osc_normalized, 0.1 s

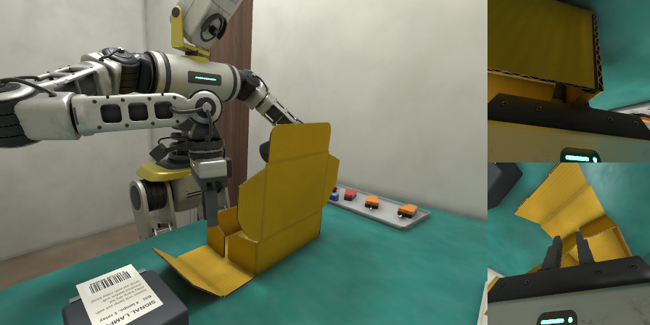R 381 -181 918, 5 5 -100, -91 40 -2, 25. L 385 114 823, 48 1 -88, -1 100 0, 9. Base. Camera 752 -455 1129, -70 68 -22, 69 72 3

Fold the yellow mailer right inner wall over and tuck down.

[0.003, -0.094, -0.010, 0.028, -0.009, -0.203, 0.63, 0.000, 0.000, 0.000, 0.000, 0.000, 0.000, 1.00, 0.000, 0.000, 0.000]
